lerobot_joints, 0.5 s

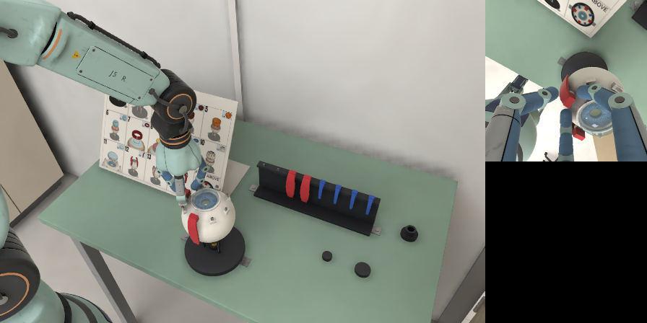R joints 20 5 126 9 44 62, 326 -106 996, -1 6 -100, 2 -100 -6, 31, tips 0 -20 146, 21 13 146, -22 13 147. Torso joints 276. Base. Camera -121 -520 1646, 62 36 -70, 45 -89 -6
{"j1.pos": 20.0, "j2.pos": 4.7, "j3.pos": 126.3, "j4.pos": 8.6, "j5.pos": 43.6, "j6.pos": 62.4, "grip.pos": 22, "thumb_x.pos": 0.0, "thumb_y.pos": -20.4, "thumb_z.pos": 146.3, "index_x.pos": 21.5, "index_y.pos": 12.6, "index_z.pos": 146.3, "middle_x.pos": -22.0, "middle_y.pos": 12.6, "middle_z.pos": 146.8, "t1.pos": 276.5, "forward.pos": 0.0, "left.pos": 0.0, "turn_left.pos": 0.0}

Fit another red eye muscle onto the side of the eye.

{"j1.pos": 20.3, "j2.pos": 1.8, "j3.pos": 124.5, "j4.pos": 7.9, "j5.pos": 48.1, "j6.pos": 61.1, "grip.pos": 21, "thumb_x.pos": 0.0, "thumb_y.pos": -22.8, "thumb_z.pos": 146.6, "index_x.pos": 20.3, "index_y.pos": 11.5, "index_z.pos": 146.3, "middle_x.pos": -20.5, "middle_y.pos": 11.7, "middle_z.pos": 146.7, "t1.pos": 276.5, "forward.pos": 0.0, "left.pos": 0.0, "turn_left.pos": 0.0}
